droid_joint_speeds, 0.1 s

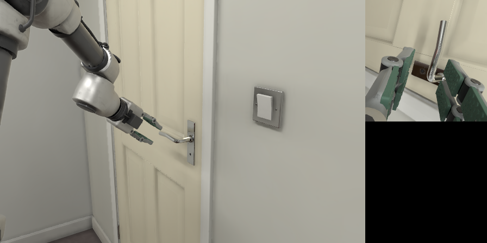R joints -32 18 105 106 -22 13, 847 202 1066, 80 8 -59, 60 -18 78, 40. Camera 209 -524 1371, 71 65 -27, 68 -74 0

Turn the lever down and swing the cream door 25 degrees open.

[-0.09, 0.28, -0.36, 0.01, -0.23, -0.08, 0.64]
